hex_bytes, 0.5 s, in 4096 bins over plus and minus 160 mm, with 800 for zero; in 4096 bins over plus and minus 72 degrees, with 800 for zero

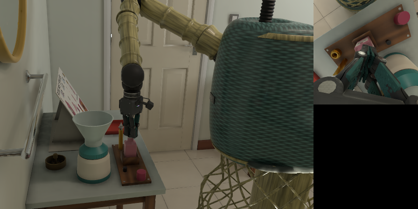R -69 537 1110, 0 100 1, -51 1 -86, 0. Camera 678, 2 35 94, 100 -6 0

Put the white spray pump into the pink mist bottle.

803800778800800800B92
